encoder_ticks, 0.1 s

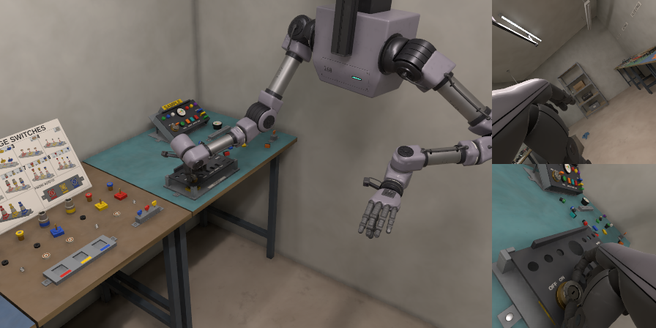R joints 26 4 54 -19 -110 140, 443 -395 61, -1 0 -100, -82 -57 0, 18, tips 14 24 109, 23 68 110, 5 45 63, -12 43 56, -28 40 51. L joints -38 49 137 141 53 -96, 379 373 228, 61 22 -77, -72 -26 -64, 96, tips 15 12 123, 26 -105 124, 5 -106 125, -16 -106 122, -40 -102 103. Torso joints 604. Base. Camera 1256 893 981, -56 -67 -49, -77 64 1
2349,2098,2661,1832,797,3641,18,14,24,109,23,68,110,5,45,63,-12,43,56,-28,40,51,1614,2608,3602,3649,2657,955,96,15,12,123,26,-105,124,5,-106,125,-16,-106,122,-40,-102,103,604,0,0,2048

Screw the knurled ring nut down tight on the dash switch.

2255,2077,2784,1707,893,3389,20,14,22,109,23,70,110,5,45,63,-12,43,56,-27,40,51,1614,2607,3602,3649,2656,955,96,15,12,123,26,-105,124,5,-106,125,-16,-106,122,-40,-102,103,604,0,0,2048
